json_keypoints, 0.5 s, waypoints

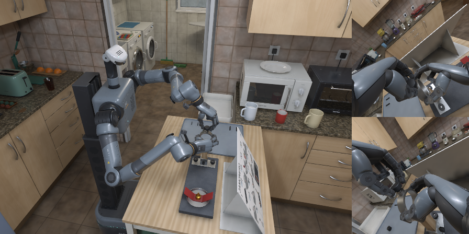R 590 -205 220, 6 95 -31, 100 -6 0, 61, tips 17 8 124, 27 85 125, 6 86 125, -13 42 57. L 590 -201 283, -1 0 -100, -99 11 1, 26, tips 17 -25 124, 25 -68 125, 6 -68 124, -13 -41 66. Base. Camera 551 -1178 1005, -10 82 -56, 99 12 0
{"right": {"points": [582.7, -319.1, 257.3, 549.4, -202.7, 219.8, 630.5, -207.9, 220.0], "thumb": [16.5, 7.6, 124.0], "index": [27.0, 85.0, 124.7], "middle": [5.6, 85.7, 124.6], "ring": [-13.5, 42.0, 56.7]}, "left": {"points": [591.5, -201.3, 402.7, 567.2, -198.4, 283.0, 612.9, -203.4, 282.4], "thumb": [16.9, -25.5, 123.7], "index": [25.4, -68.2, 125.1], "middle": [5.6, -67.7, 124.4], "ring": [-13.2, -40.6, 65.8]}, "base": [0.0, 0.0, 0.000]}

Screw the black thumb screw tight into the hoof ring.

{"right": {"points": [582.8, -318.9, 257.0, 556.8, -203.0, 219.6, 623.2, -207.2, 219.7], "thumb": [19.4, 41.7, 118.1], "index": [26.0, 66.7, 122.8], "middle": [5.6, 68.4, 121.3], "ring": [-13.3, 41.7, 56.9]}, "left": {"points": [590.0, -201.1, 402.1, 578.6, -192.9, 282.2, 599.9, -207.8, 282.0], "thumb": [18.7, -49.0, 116.3], "index": [24.3, -55.9, 121.4], "middle": [5.6, -57.5, 120.6], "ring": [-13.2, -40.6, 63.8]}}
